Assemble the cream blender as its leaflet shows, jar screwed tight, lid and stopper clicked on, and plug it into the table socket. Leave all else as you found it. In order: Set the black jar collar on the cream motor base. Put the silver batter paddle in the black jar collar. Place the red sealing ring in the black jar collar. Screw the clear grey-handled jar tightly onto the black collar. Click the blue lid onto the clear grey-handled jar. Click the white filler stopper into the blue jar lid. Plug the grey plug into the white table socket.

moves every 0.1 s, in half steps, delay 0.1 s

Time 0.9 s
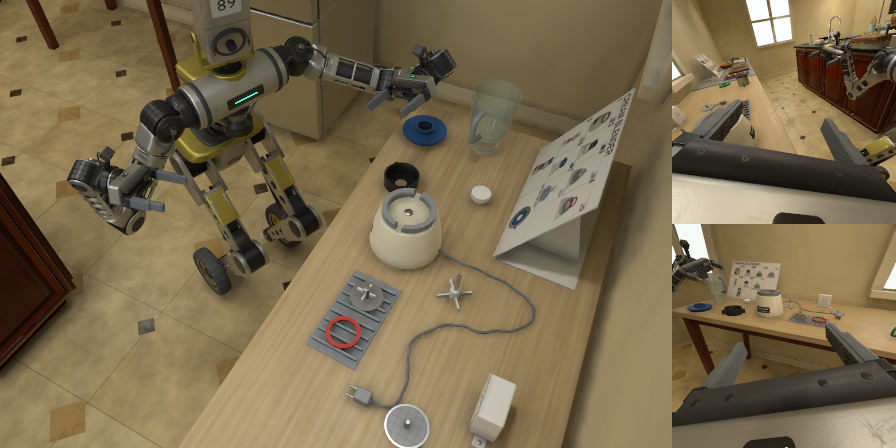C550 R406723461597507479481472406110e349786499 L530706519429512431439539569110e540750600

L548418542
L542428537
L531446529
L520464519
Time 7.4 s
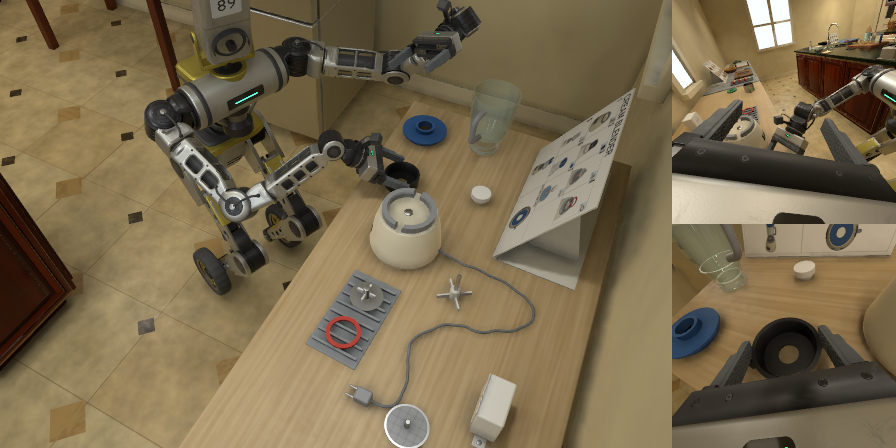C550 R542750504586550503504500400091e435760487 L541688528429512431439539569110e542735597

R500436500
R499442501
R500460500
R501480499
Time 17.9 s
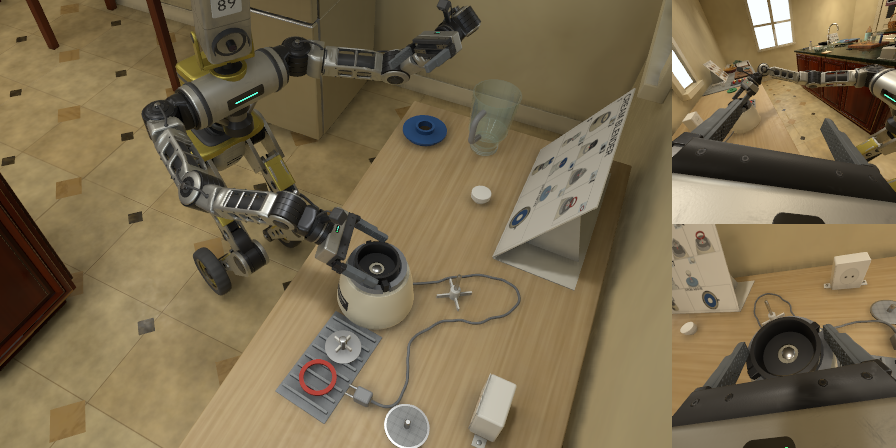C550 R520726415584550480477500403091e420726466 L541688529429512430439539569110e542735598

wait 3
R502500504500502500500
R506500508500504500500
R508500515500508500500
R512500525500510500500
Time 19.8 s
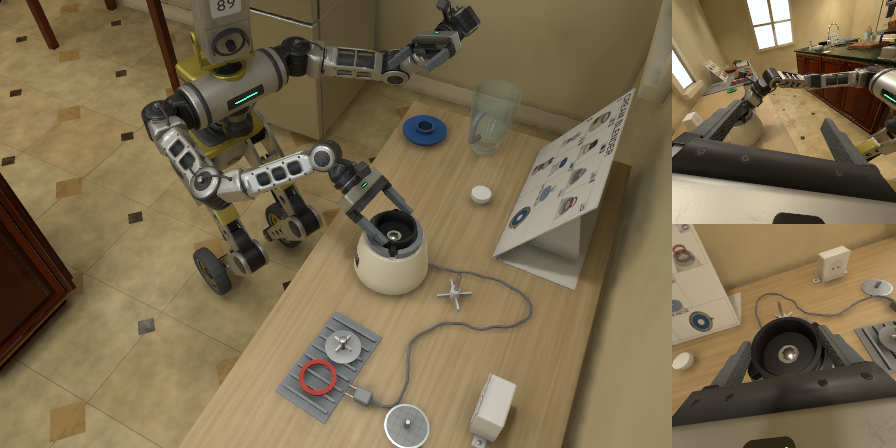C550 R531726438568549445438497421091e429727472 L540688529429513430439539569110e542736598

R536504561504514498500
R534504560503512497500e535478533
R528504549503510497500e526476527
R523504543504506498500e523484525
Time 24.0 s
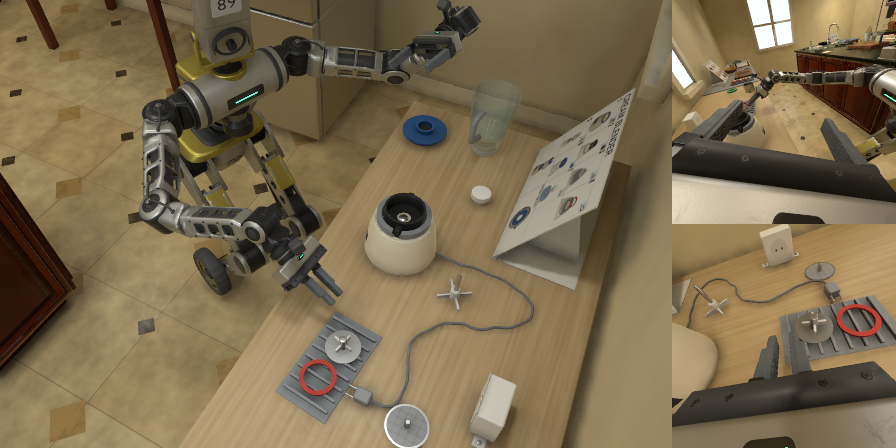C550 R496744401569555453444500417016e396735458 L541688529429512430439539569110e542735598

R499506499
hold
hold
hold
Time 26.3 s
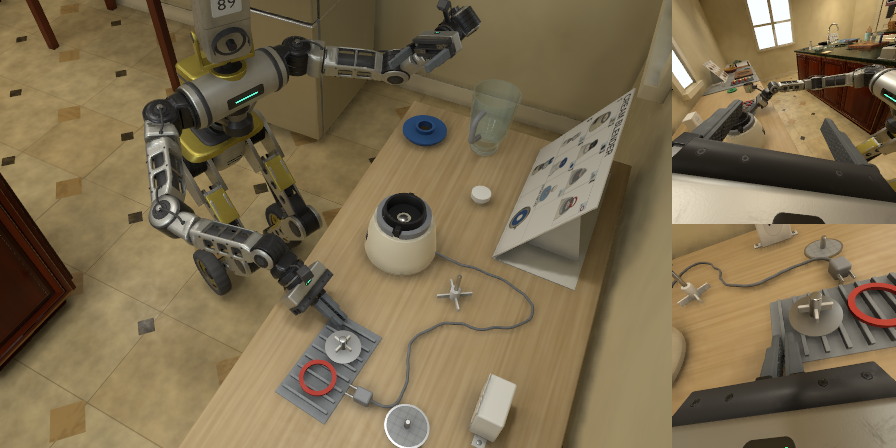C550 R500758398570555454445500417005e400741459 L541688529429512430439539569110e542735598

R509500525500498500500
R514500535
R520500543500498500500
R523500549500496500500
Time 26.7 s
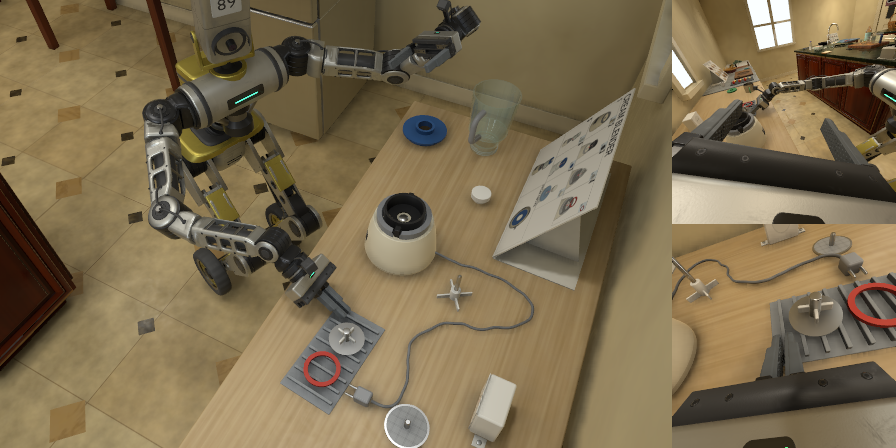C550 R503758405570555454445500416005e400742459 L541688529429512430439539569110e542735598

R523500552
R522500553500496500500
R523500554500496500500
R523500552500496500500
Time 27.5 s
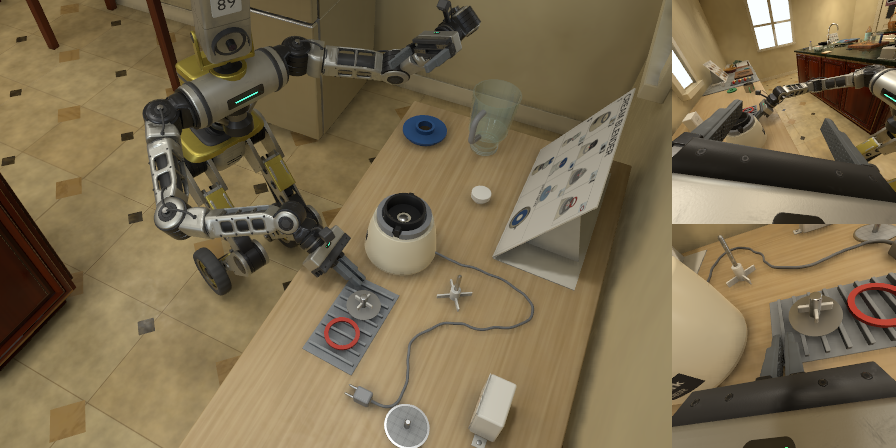C550 R511758424572555457449500414005e403744461 L541688529429512430439539569110e542735598

hold
R500500503500498500514
R500500500500500500511
hold
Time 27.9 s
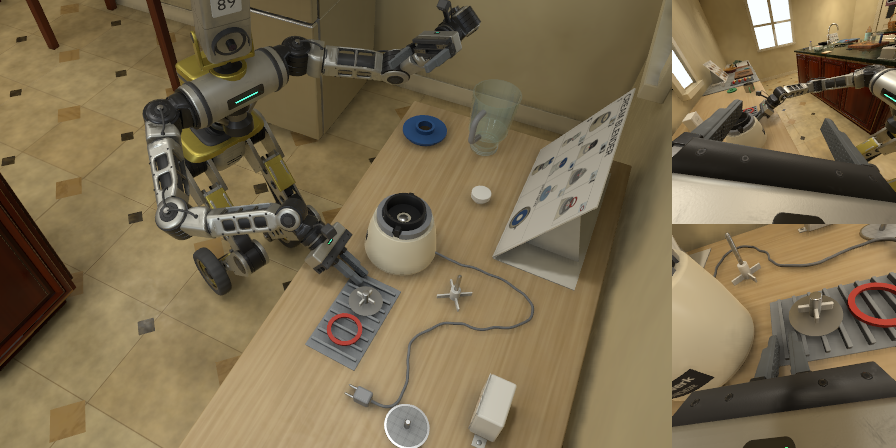C550 R512758426572555458449500414019e403744461 L541688529429512430439539569110e542735598

hold
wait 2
R497492500
R496480502
R493462502
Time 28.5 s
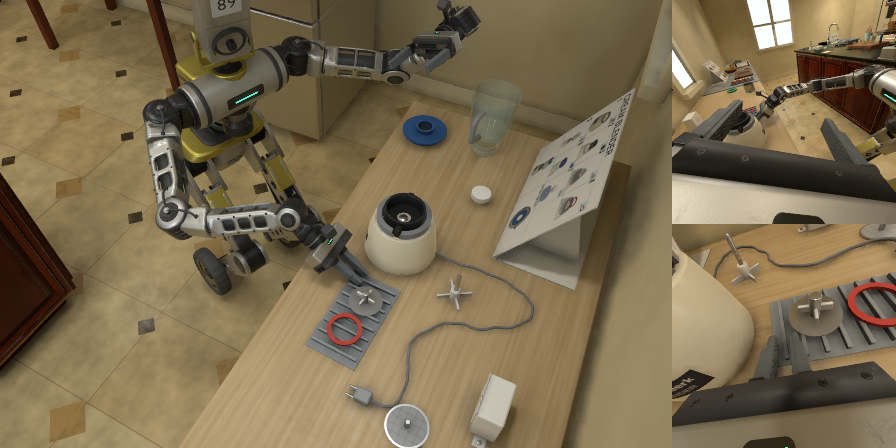C550 R511757425572555457449500414016e402743460 L541688529429512430439539569110e542735598

R492450500499498499500
R488440486
R486436471498496496500
R489440457497496494500
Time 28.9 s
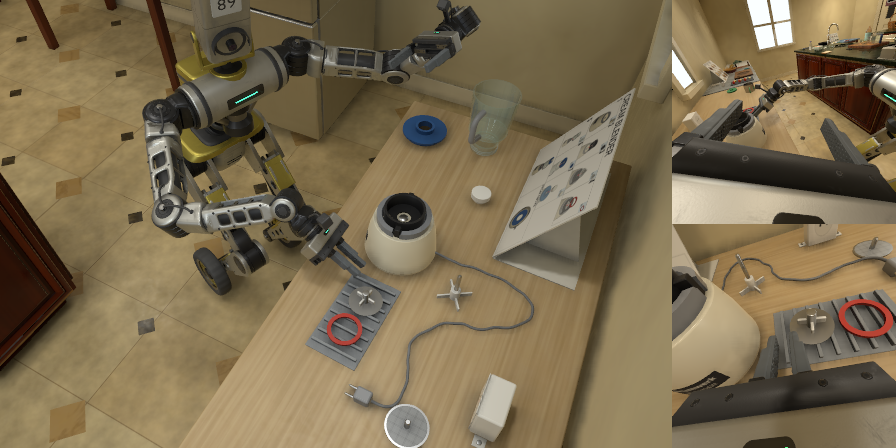C550 R509746424573554458450500413016e401738459 L541688529429512430439539569110e542735598

R491452451497496494524
R494470456498496496500
R496482469
R498494484499500499500
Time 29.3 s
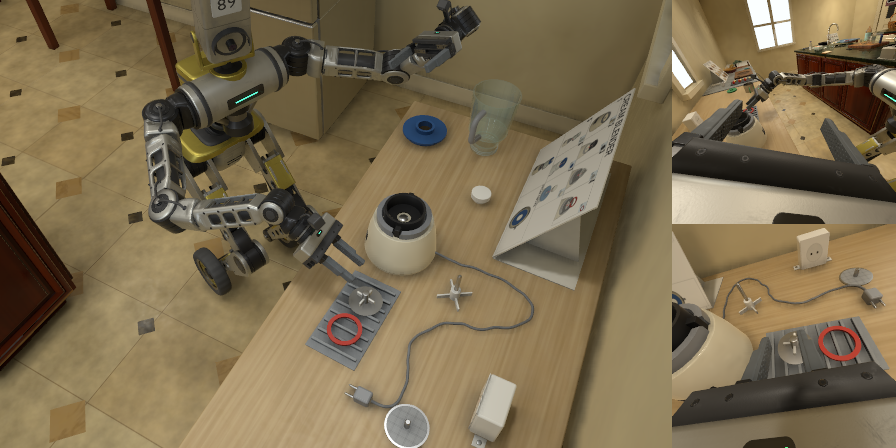C550 R508737414576550459453500412040e402735459 L541688529429512430439539569110e542735598

hold
R499500499
hold
hold
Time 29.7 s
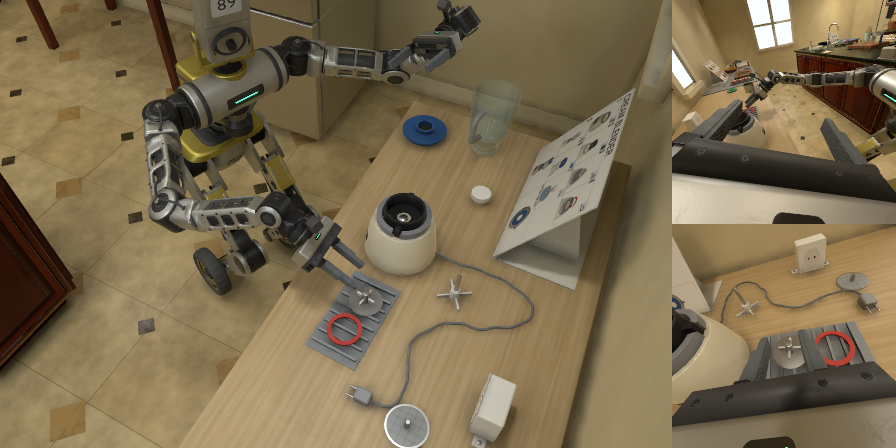C550 R507737413576550459453500412040e402735459 L541688529429512430439539569110e542735598

hold
R504508498
R507516496
R512530493
R517538491
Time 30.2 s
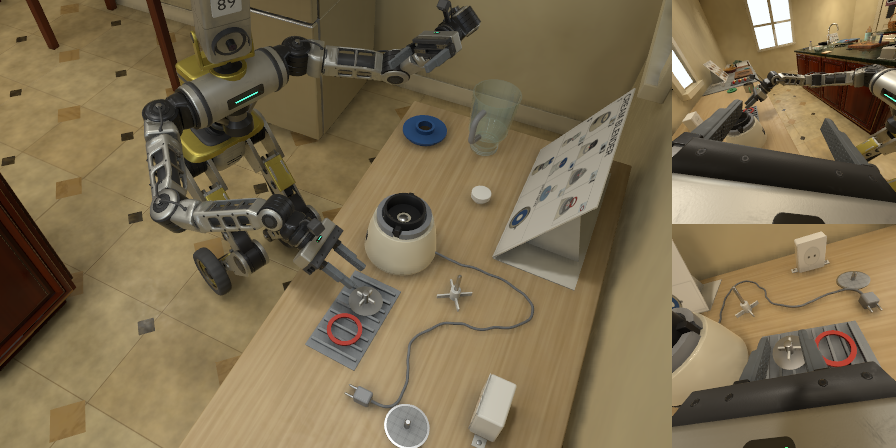C550 R509740412576550459453500412040e403736459 L541688529429512430439539569110e542735598

R520544491
R518540490
R515532492
R513526495
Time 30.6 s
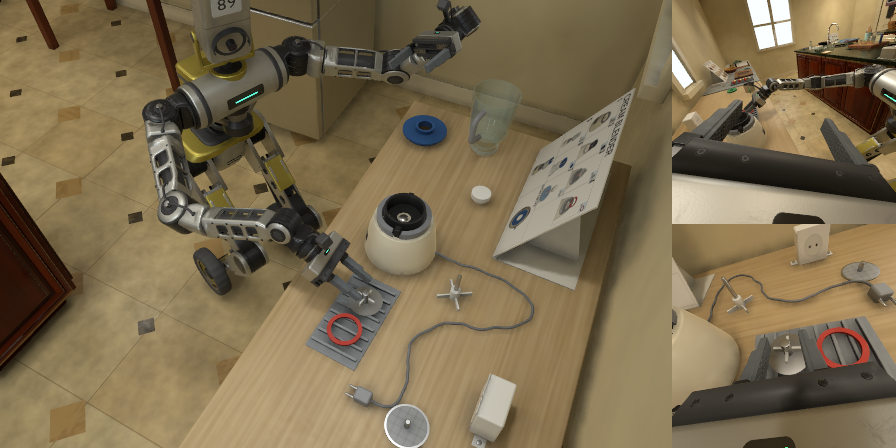C550 R513748410576550459453500412040e406739461 L541688529429512430439539569110e542735598

R508518497
R506512497
hold
hold
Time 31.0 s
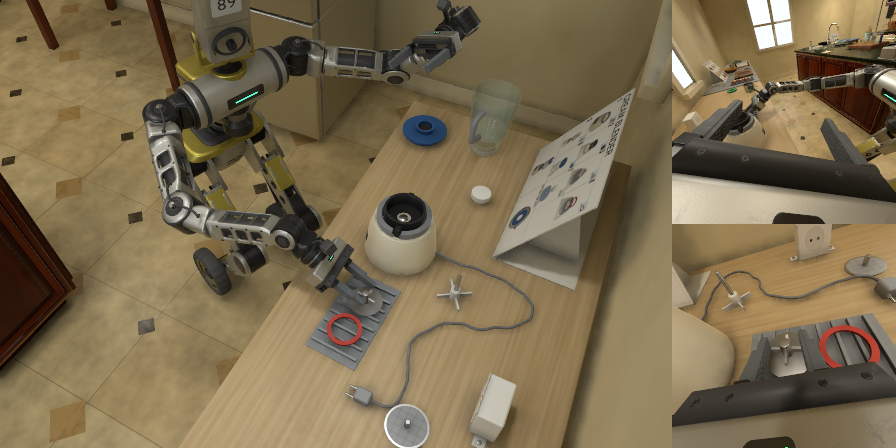C550 R514751410576550459453500412040e408740461 L541688529429512430439539569110e542735598

R500500500500500500466
hold
hold
hold
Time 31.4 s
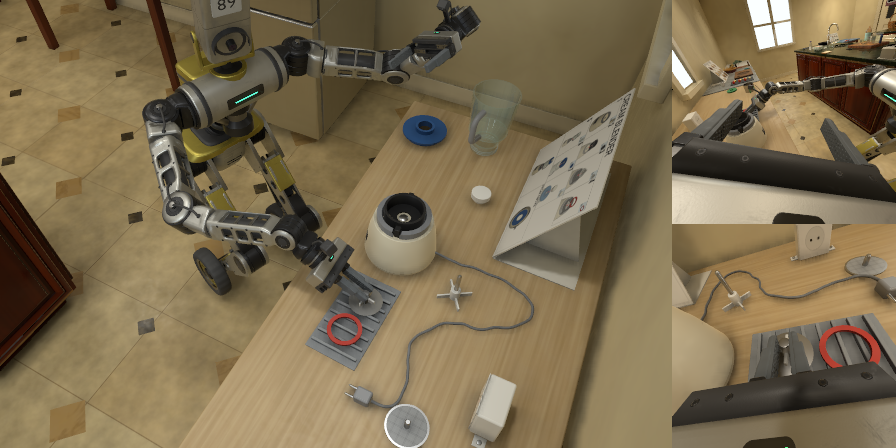C550 R514751410576550459453500412015e408740461 L541688529429512430439539569110e542735598

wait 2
R500486500
R500470500
R500446500 L500500500
R500434500
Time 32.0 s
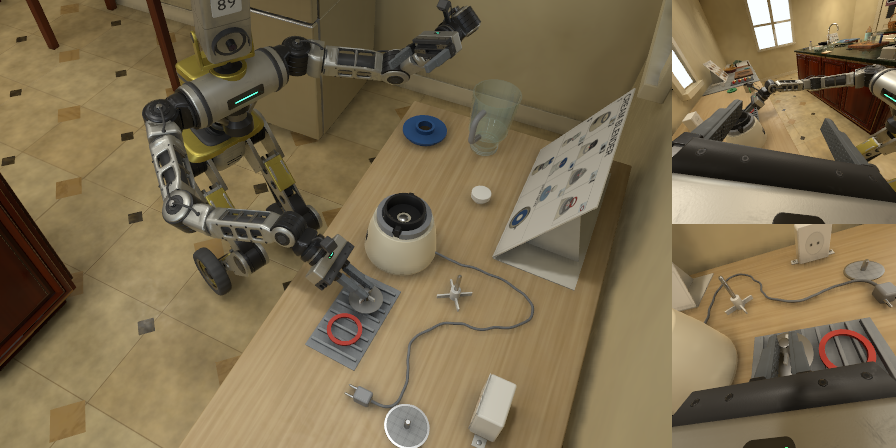C550 R514745410576550459453500412015e409737461 L541688529429512430439539569110e542735598

R500440500
R500460500
R500480500
hold
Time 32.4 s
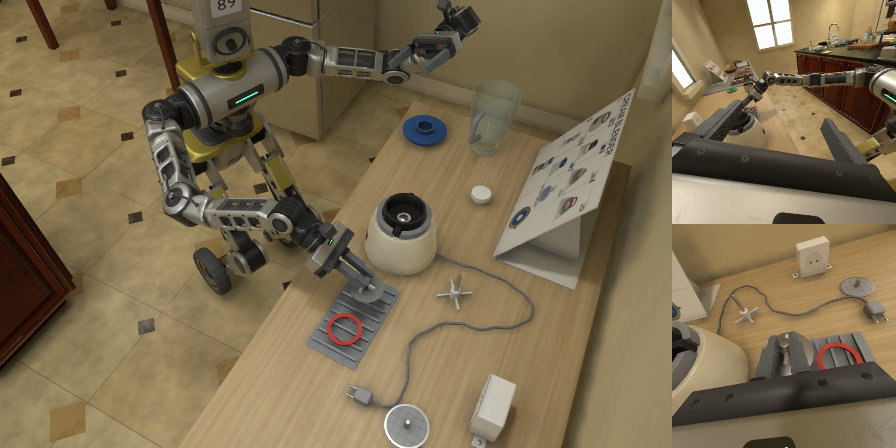C550 R514736410576550459453500412015e410732461 L541689529429512430439539569110e542735598

hold
hold
R503490506
R507478512
R516460524
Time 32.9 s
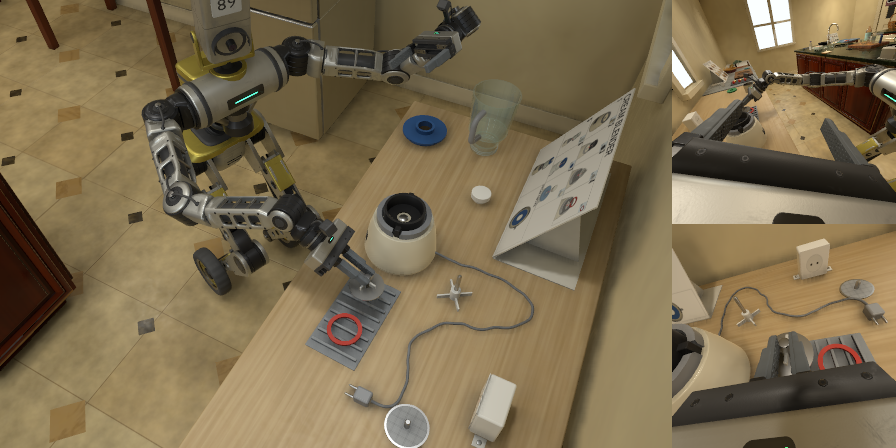C550 R515734411576550459453500412015e411731462 L541689529429512430439539569110e542735598

R519444532
R524426542
R528418546
R527422544
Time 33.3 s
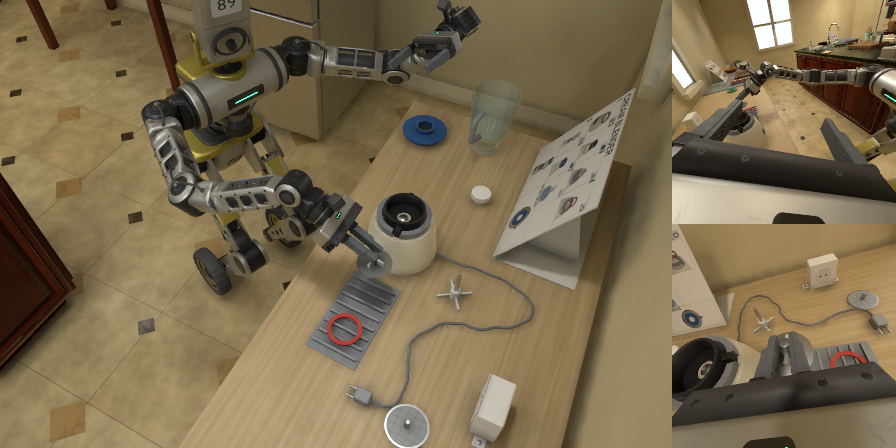C550 R520719419576550459453500412015e416723464 L541688529429512430439539569110e542735598

R522434537
R516452526500500500500
R510470515
R504486507
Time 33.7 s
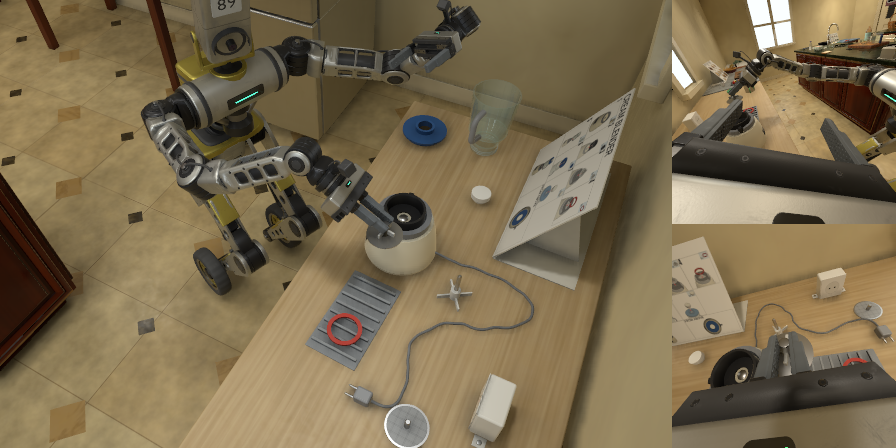C550 R524709425576550459453500412015e421715468 L541689529429512430439539569110e542735598

hold
hold
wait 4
R505500510
R512500522
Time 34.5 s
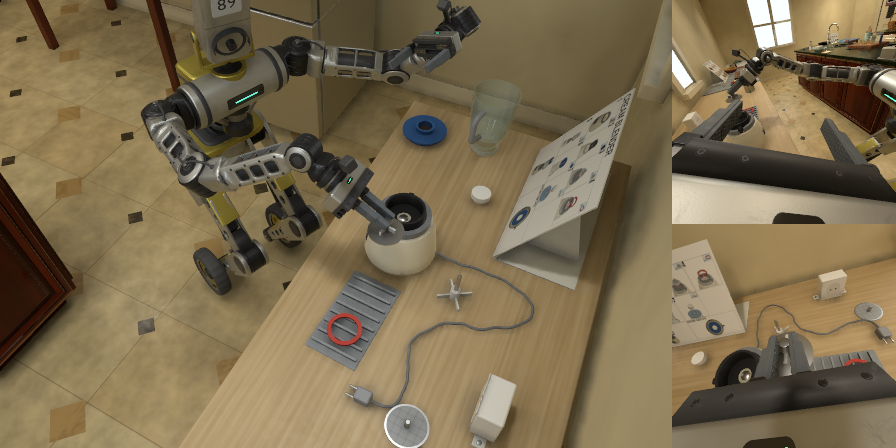C550 R524708426576550459453500412015e422715468 L541689529429512430439539569110e542735598

R521500539
R527502553
R530504561
R532506563
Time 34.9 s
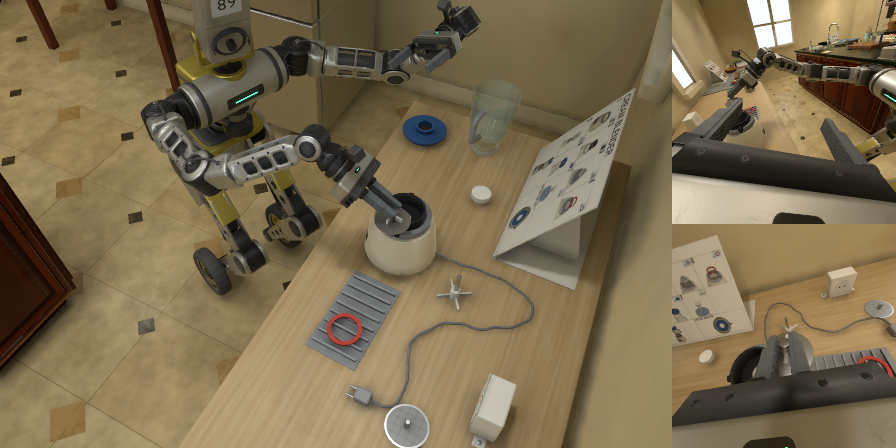C550 R529709436576550459453500412015e425715470 L541689529429512430439539569110e542735598

R532510557
R527514550501500501500
R520520540
R515524531
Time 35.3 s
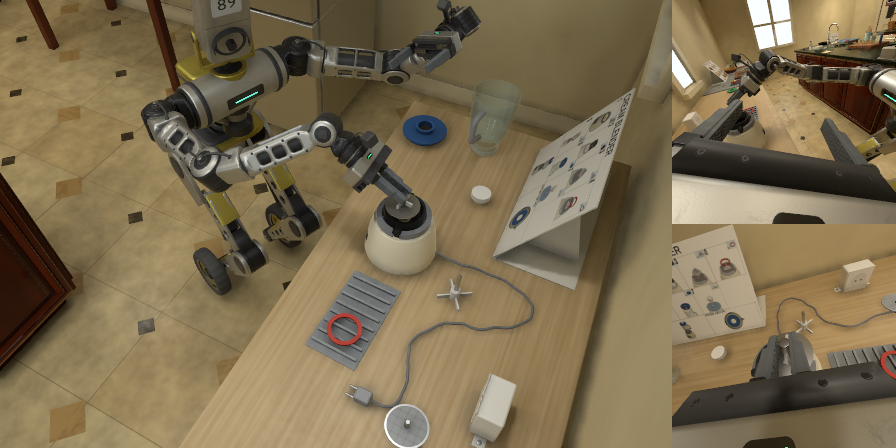C550 R535712447576551459453500412015e429716473 L541689529429512430439539569110e542735598

R509528517
R503528508
R500526503
R500524500
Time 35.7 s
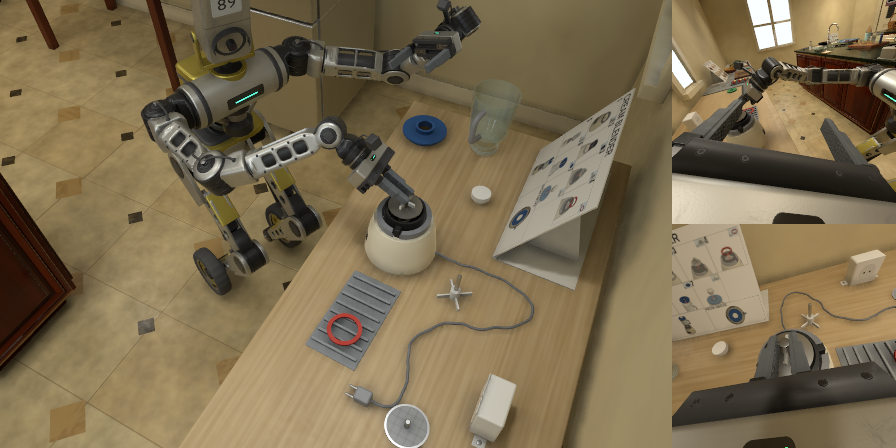C550 R537718449576551459453500412015e429719472 L541689529429512430439539569110e542735598

R500526500
R500524500
R500522500
R500520500
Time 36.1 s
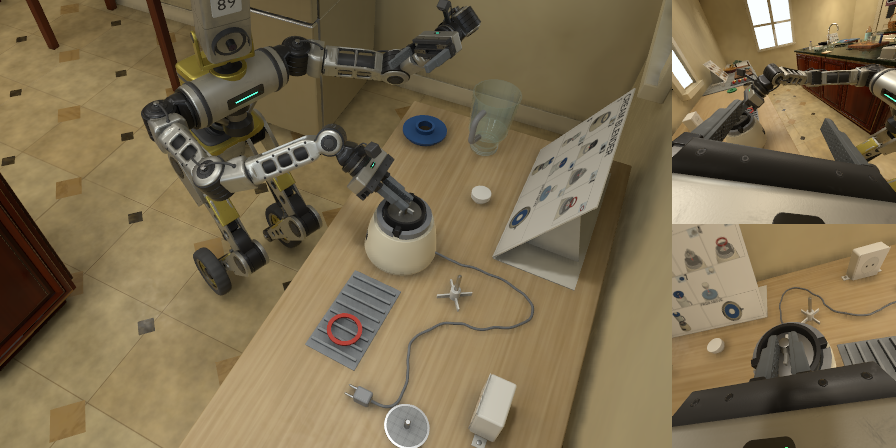C550 R537723449576551459453500412015e428722471 L541689529429512430439539569110e542735598

R500516500
R500510500
hold
hold
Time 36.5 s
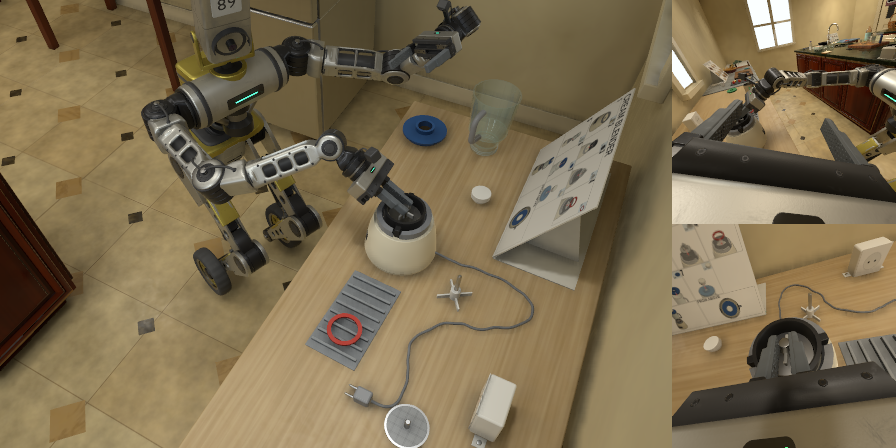C550 R537725449576550459453500412015e427724471 L541689529429512430439539569110e542735598

R500500500500500500519
hold
hold
hold
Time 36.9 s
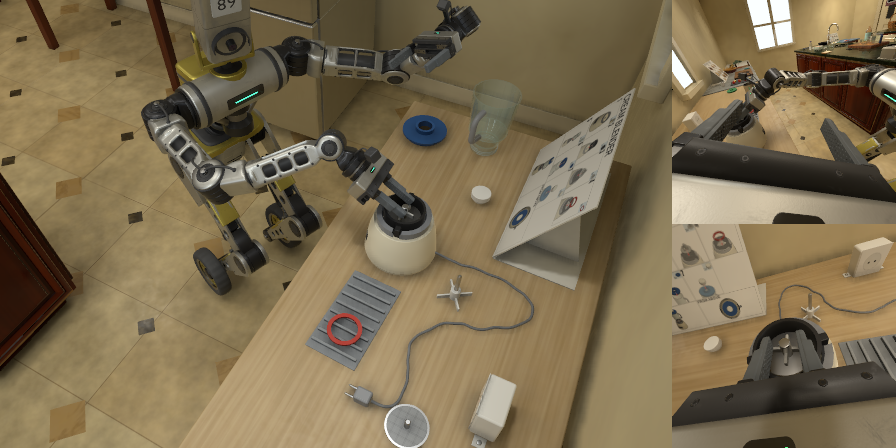C550 R537725449576550459453500412034e427724471 L541689529429512430439539569110e542735598

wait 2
R499492501
R493482502
R484470502
R473462499
R456462489
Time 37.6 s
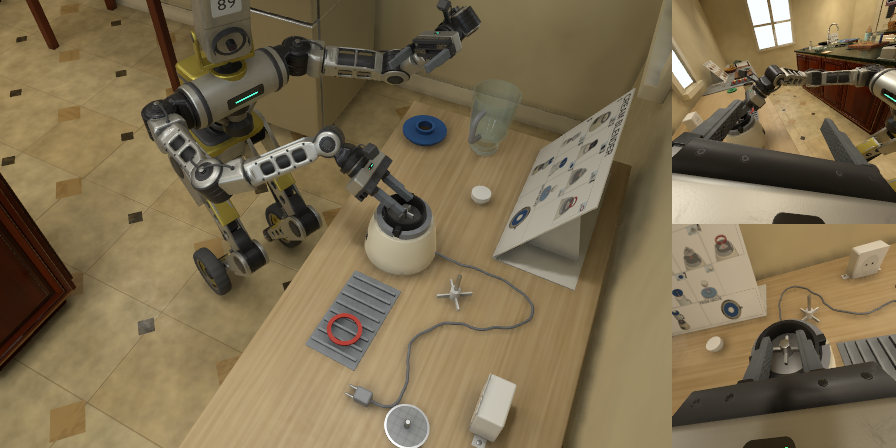C550 R534721450576550459453500412034e425721470 L541689529429512430439539569110e542735598

R440468476
R422482463
R411492455
R405500446
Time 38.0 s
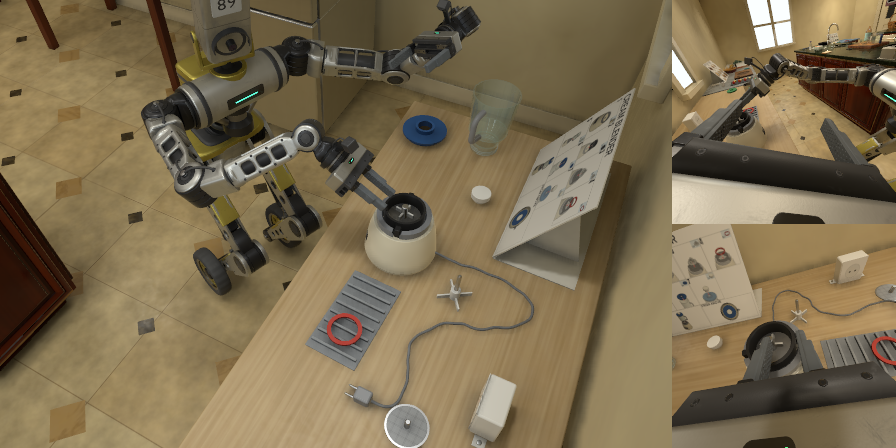C550 R520715444576550459453500412034e412722462 L541689529429512430439539569110e542735598

R403500445
R403500445
R405502446
R414502452
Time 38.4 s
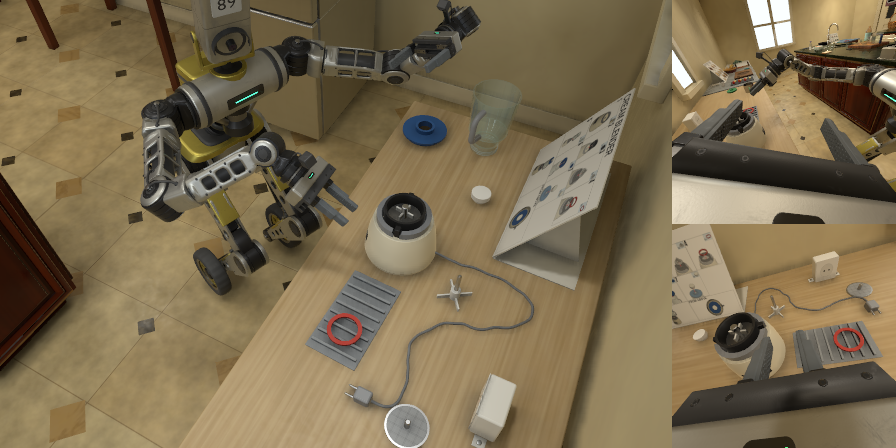C550 R499715433576550459453500412034e394725457 L541688529429512430439539569110e542735598

R428500460
R450500472
R468500481
R484500491
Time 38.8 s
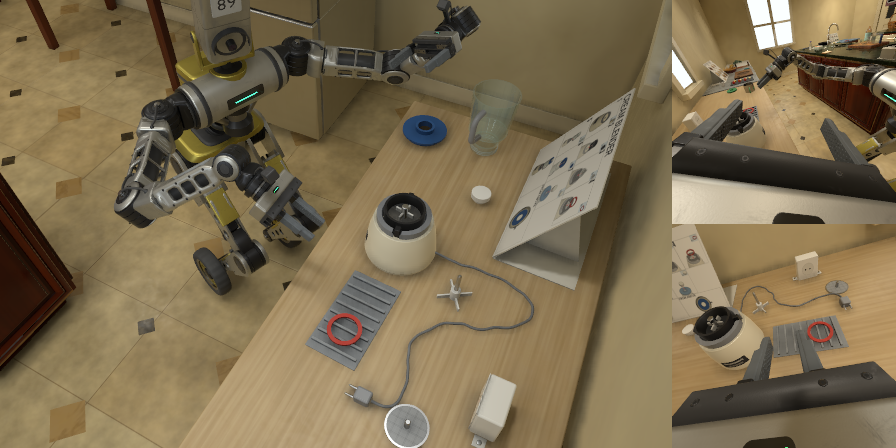C550 R486715425576550459453500412034e383727456 L541688529429512430439539569110e542735598

hold
hold
hold
R501498499 L500498500
R501492499e500486500 L500492500e500492500
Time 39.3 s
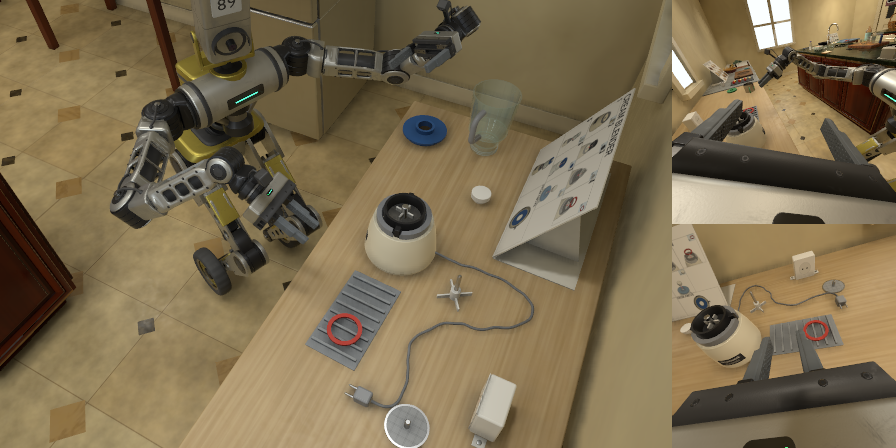C550 R484715424576550459453500412034e383727456 L541688529429512430439539569110e542735598

R500482500e497476500 L500482500e500482500
R499472501e497468500 L500472500e500472500
R500464500e500464500 L500464500e500464500
R500456500e503458500 L500456500e500458497
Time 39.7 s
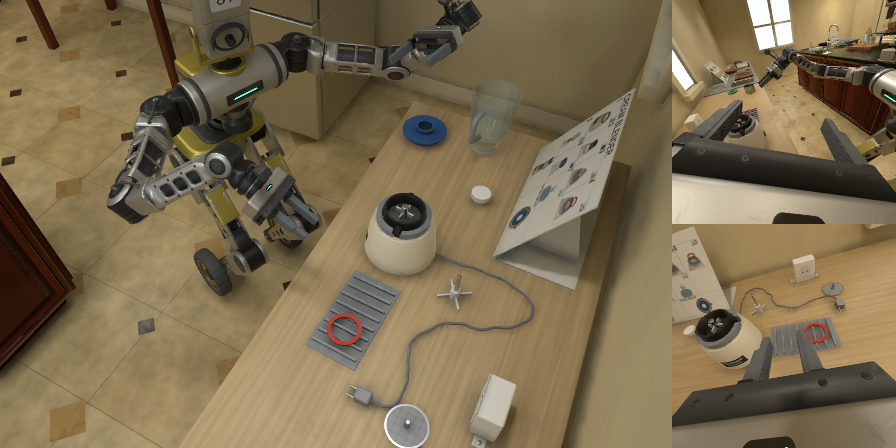C550 R484709424576550459453500412034e383721456 L541683529429512430439539569110e542730598

R500450500e506456500 L500450500e500454497
R500456500e504460501 L500456500e500456497
R500458500e503458500 L500458500e500458500
R500462500e500460500 L500462500e500462500
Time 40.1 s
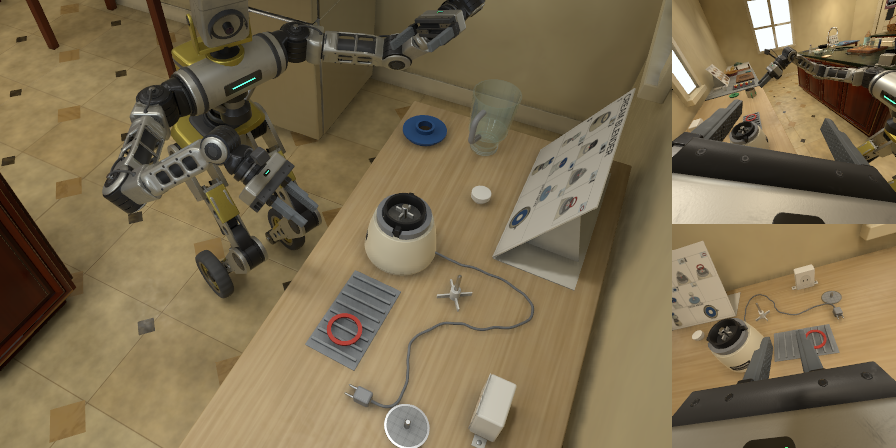C550 R484699425576550459453500412034e383712456 L541673529429512431439539569110e542720597

R500464500e500462500 L500464500e500464500
R500464500e500462500 L500462500e500462500
R500462500e500462500 L500460500e500460500
R499462499e500460500 L500462500e500462500
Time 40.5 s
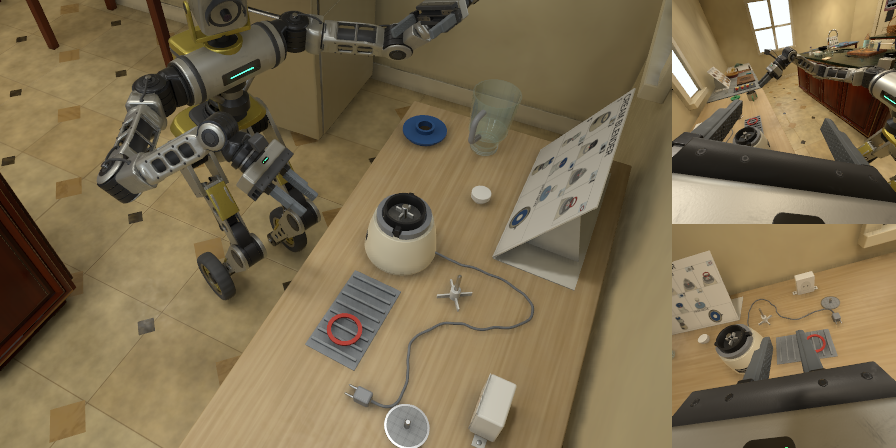C550 R484691425576550459453500412034e383703456 L541664529429512430439539569110e542712597

R500462500e500462500 L500464500e500464500
R500462500e503462500 L500464500e500464500
R500464500e500464500 L500464500e499464501
R500460500e500458500 L500458500e500458500
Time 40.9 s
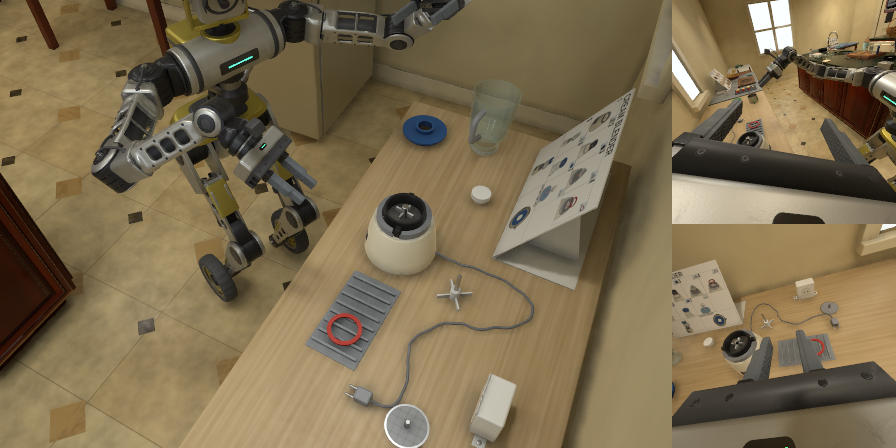C550 R484683425576550459453500412034e383695456 L541657529429512430439539569110e542704597

R500462500e500460500 L500460500e499460501
R500456500e500456500 L500456500e499456501
R500456500e500454500 L500456500e500456500
R500454500e500454500 L500456500e500456500
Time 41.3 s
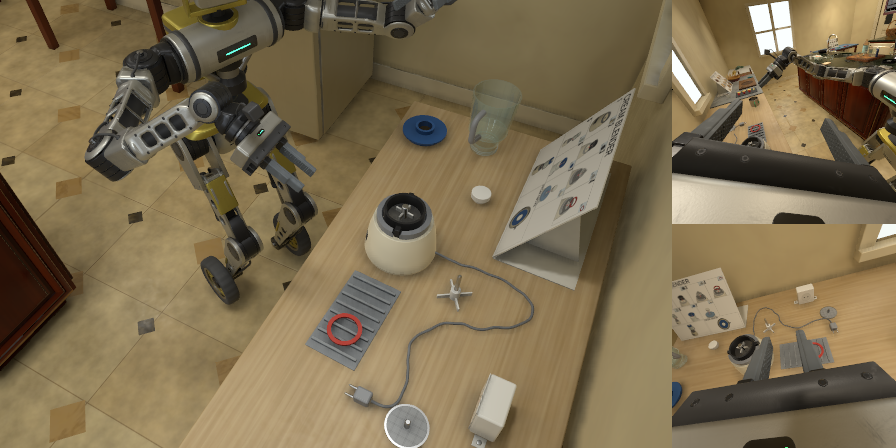C550 R484674425576550459453500412034e383686456 L541647529429512430439539569110e542695597

R500458500e500458500 L500458500e500458500
R500460500e500458500 L500460500e500460500
R500462500e500462500 L500462500e500462500
R500460500e503462500 L500460500e500460500
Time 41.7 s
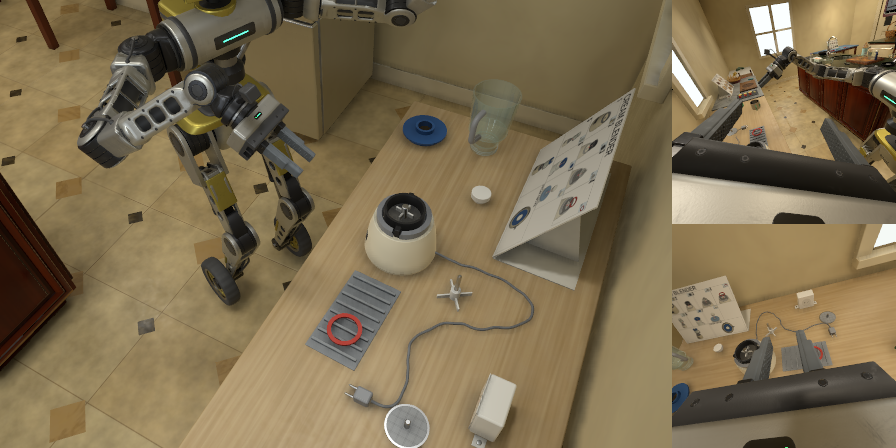C550 R484665425576550459453500412034e383677456 L541639529429512430439539569110e542686597

R500458500e503460500 L500458500e500458500
R500458500e500456500 L500458500e500458500
R500460500e500458500 L500460500e500460500
R499464499e500462500 L500464500e500462503
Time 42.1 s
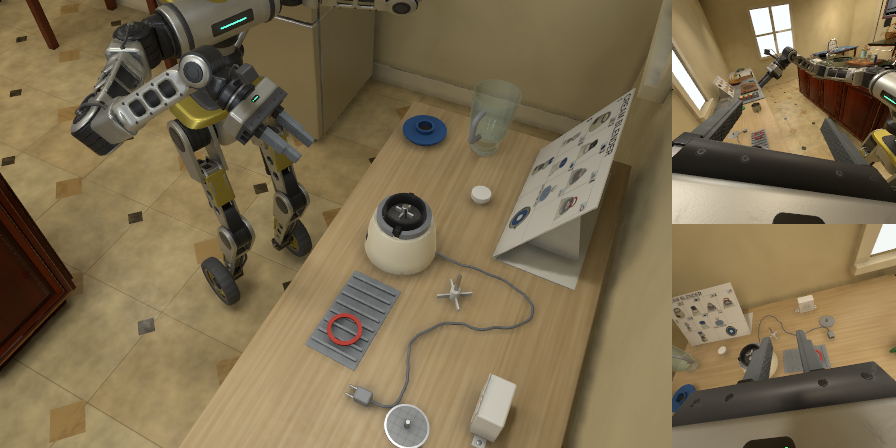C550 R484656425576550459453500412034e383668456 L541630529429512430439539569110e542677597

R499472499e496466499 L500472500e500468506
R500482500e497476500 L500482500e499480507
Le500492500
hold
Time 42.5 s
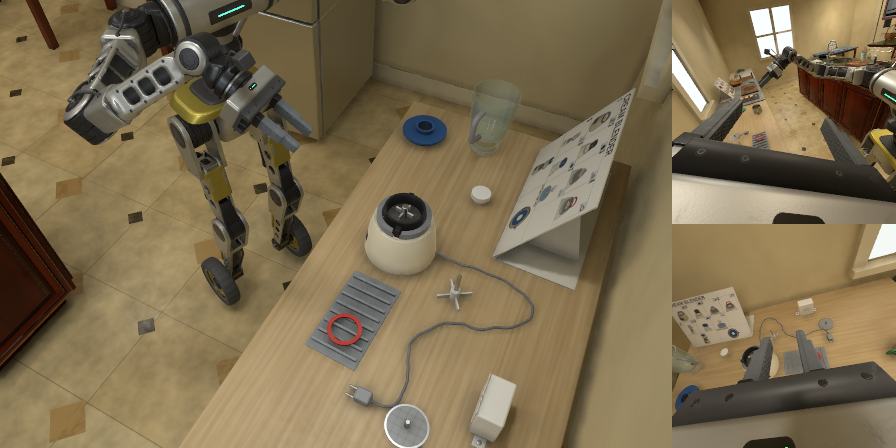C550 R484652424576550459453500412034e382664456 L541626529429512430439539569110e542672598

hold
hold
hold
hold
B500500493
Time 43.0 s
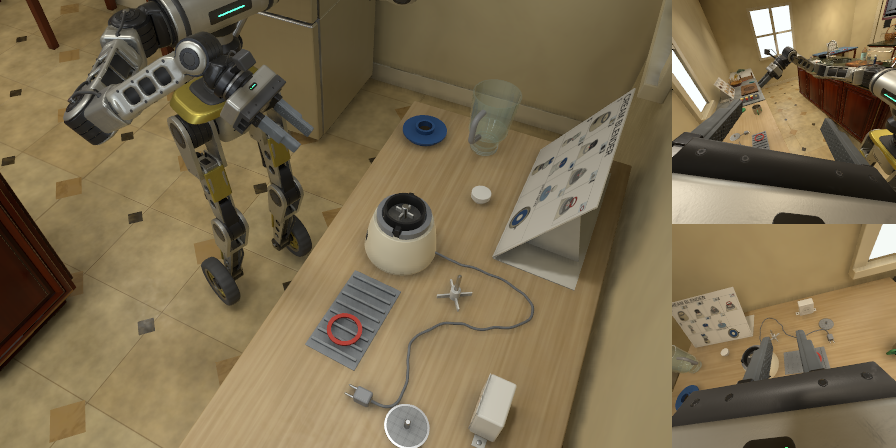C550 R484652424576550459453500412034e383664456 L541626529429512430439539569110e542673598

B500500481
B501500466
R497500497 L497500497 B501500453
R497500497 L498500496 B501500441
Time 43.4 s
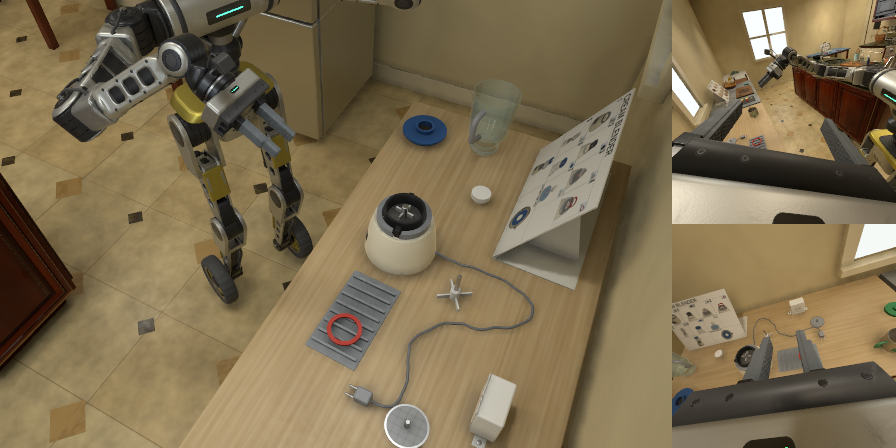C550 R471652419572550453445500416034e372664460 L536626518423512437445539574110e544673586

R496500499 B501500433
B501500428
B501500426
B501500427
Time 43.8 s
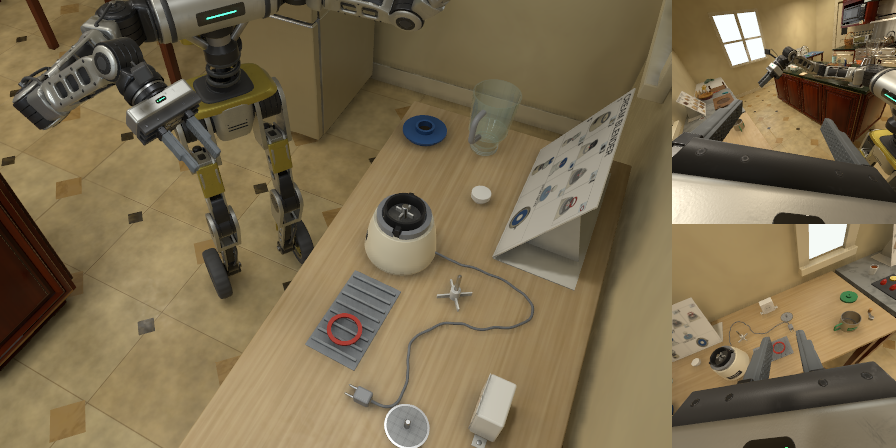C550 R436652411561550439429500430034e349664472 L521626494412512455462539584110e543673559

B501500432
B501500439
B501500449
B501500462
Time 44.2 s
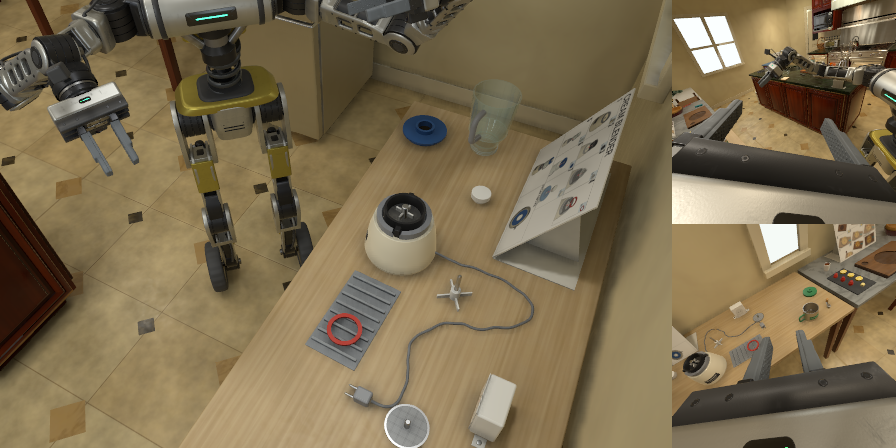C550 R406652410549550428417500444034e331664486 L504626476405512472478539590110e538672536

R503500500 B500500477
L503500503 B501500491
R506498500 B508500498
B520500500
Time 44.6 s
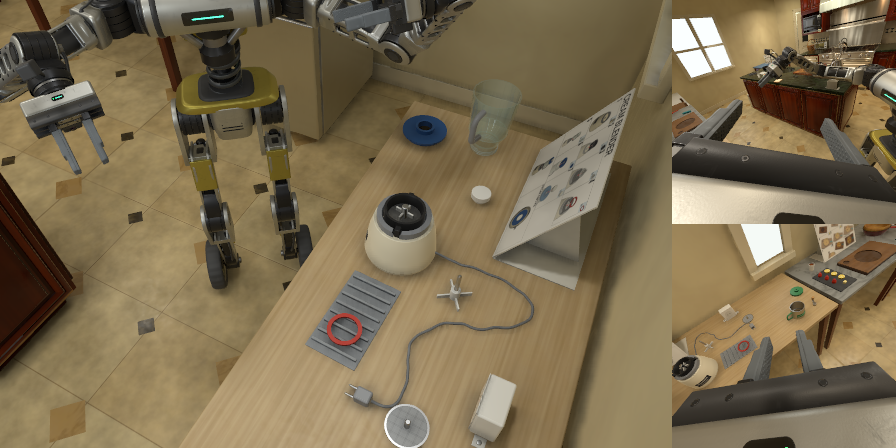C550 R399652410545550426415500448034e328664488 L500625472404512476482539590110e537673530

B533500498
B545500496
B554499495
B560499495
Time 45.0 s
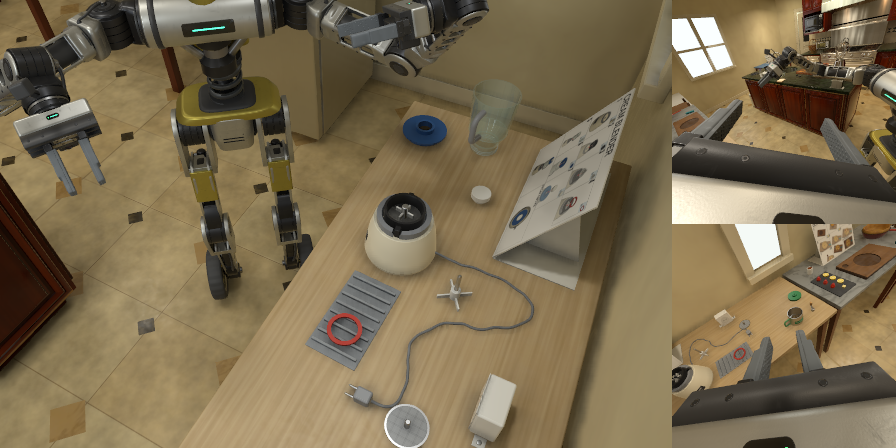C550 R401652393545550426414500448034e330664472 L503625453404512476483539590110e539673512

B563500495
B564500495
B561500496
R499500501 B555500496
